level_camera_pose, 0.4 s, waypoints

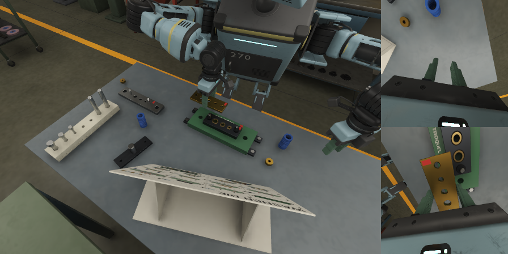R 66 560 571, 0 100 1, -55 1 -84, 56. L 432 519 308, 0 100 0, 97 0 26, 31. Base. Camera 650, -1 79 61, 100 2 0
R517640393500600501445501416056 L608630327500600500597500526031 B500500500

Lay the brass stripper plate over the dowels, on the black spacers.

R528637374500600500446500416046 L608630327499600500596501526031 B501500500
